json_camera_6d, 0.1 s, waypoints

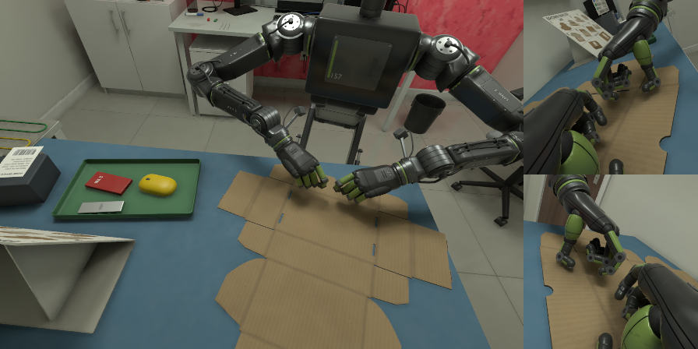R 146 27 732, 37 74 57, 51 35 -79, 28, tips 16 17 107, 16 77 107, 6 43 74, -10 40 66, -21 39 60. L 228 49 717, -44 50 74, 88 6 48, 28, tips 16 -17 107, 16 -76 107, 6 -43 74, -10 -40 66, -21 -39 60. Base. Camera 1367, 4 -68 -73
{"right": {"position": [0.146, 0.027, 0.732], "rotation": [0.781, -0.576, 0.243, 0.506, 0.355, -0.786], "gripper": 0.028, "thumb": [0.016, 0.017, 0.107], "index": [0.016, 0.077, 0.107], "middle": [0.006, 0.043, 0.074], "ring": [-0.010, 0.040, 0.066], "little": [-0.021, 0.039, 0.060]}, "left": {"position": [0.228, 0.049, 0.717], "rotation": [-0.198, -0.862, 0.467, 0.876, 0.058, 0.479], "gripper": 0.028, "thumb": [0.016, -0.017, 0.107], "index": [0.016, -0.076, 0.107], "middle": [0.006, -0.043, 0.074], "ring": [-0.010, -0.040, 0.066], "little": [-0.021, -0.039, 0.060]}, "base": [0.000, 0.000, 0.000]}

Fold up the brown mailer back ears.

{"right": {"position": [0.146, 0.029, 0.734], "rotation": [0.792, -0.568, 0.224, 0.487, 0.367, -0.792], "gripper": 0.028, "thumb": [0.016, 0.018, 0.107], "index": [0.016, 0.077, 0.107], "middle": [0.006, 0.043, 0.074], "ring": [-0.010, 0.041, 0.066], "little": [-0.021, 0.039, 0.060]}, "left": {"position": [0.228, 0.050, 0.718], "rotation": [-0.211, -0.865, 0.455, 0.876, 0.040, 0.481], "gripper": 0.029, "thumb": [0.016, -0.016, 0.106], "index": [0.016, -0.077, 0.107], "middle": [0.006, -0.043, 0.074], "ring": [-0.010, -0.040, 0.066], "little": [-0.021, -0.039, 0.060]}, "base": [0.000, 0.000, 0.000]}
